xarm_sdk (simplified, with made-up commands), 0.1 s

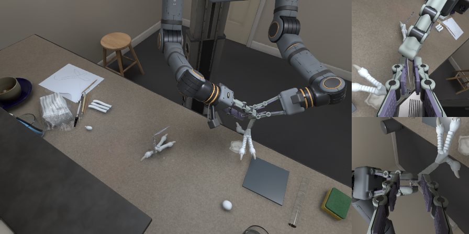R 541 -82 1018, 19 81 -56, -44 -44 -79, 36. L 537 -50 1010, -21 -84 -50, -85 -9 51, 10. Camera 911 -409 1535, -61 15 -78, 21 98 2
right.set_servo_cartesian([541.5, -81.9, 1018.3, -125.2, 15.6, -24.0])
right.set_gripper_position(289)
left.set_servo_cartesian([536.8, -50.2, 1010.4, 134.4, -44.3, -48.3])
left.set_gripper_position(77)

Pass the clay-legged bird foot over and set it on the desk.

right.set_servo_cartesian([538.5, -88.5, 1024.2, -125.1, 16.0, -23.8])
left.set_servo_cartesian([536.9, -49.9, 1010.8, 134.3, -44.3, -48.2])
left.set_gripper_position(1)
